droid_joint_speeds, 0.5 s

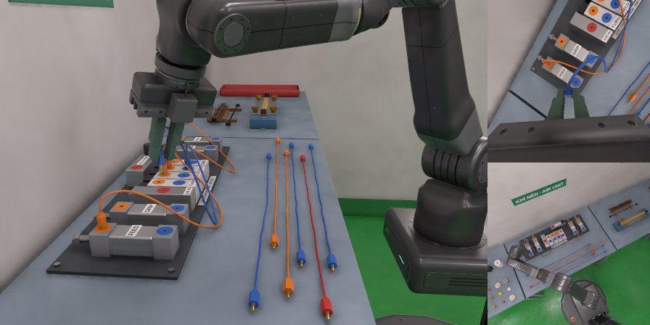R joints -39 41 53 -19 79 95, 637 289 1000, 30 -17 -94, -79 -60 -15, 14. Torso joints 320. Base. Camera 457 857 1194, 9 -93 -34, -100 -9 -1

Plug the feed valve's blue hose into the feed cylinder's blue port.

[-0.11, 0.09, 0.34, -0.60, -0.24, 0.05, 1.00, 0.000, 0.000, 0.000, 0.000]
